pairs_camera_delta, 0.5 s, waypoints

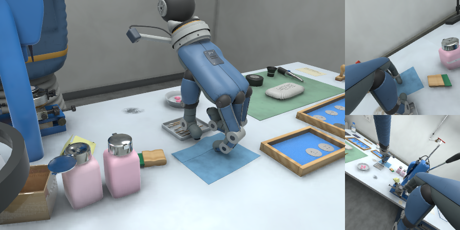R -446 -278 735, -3 89 45, 55 39 -74, 154, tips 26 -17 196, 37 167 199, 7 168 200, -22 168 194. L 79 62 626, -1 90 43, -65 -33 68, 22, tips 29 -41 176, 31 -108 179, 11 -70 120, -18 -65 106. Camera 346, 3 -90 -44

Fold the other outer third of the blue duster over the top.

R: position x=+0 y=+0 z=+0 rotation rx=+0.0 ry=+0.0 rz=-0.1 | L: position x=+3 y=-14 z=-10 rotation rx=+0.0 ry=+0.4 rz=+0.3 grip=-1 thumb thumb_x=+0 thumb_y=+0 thumb_z=+0 index index_x=+0 index_y=+0 index_z=+0 middle middle_x=+0 middle_y=+0 middle_z=+0 ring ring_x=+0 ring_y=+0 ring_z=+0
